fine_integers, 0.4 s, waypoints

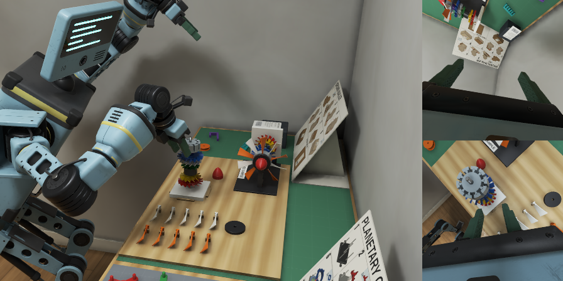R 537 -295 985, 36 32 -87, 66 -75 0, 38. L 603 48 1267, 71 0 -71, 0 100 0, 110. Base. Camera 493 -1432 1503, 11 91 -39, 99 -11 2
53663,-29477,98547,-26943,-10233,-6964,3781,60295,4790,126693,-17,23567,4,11000,0,0,0

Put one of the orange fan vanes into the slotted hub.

57474,-43211,90686,-24792,-14810,-5208,3781,60287,4771,126704,-18,23567,8,11000,22,7,3
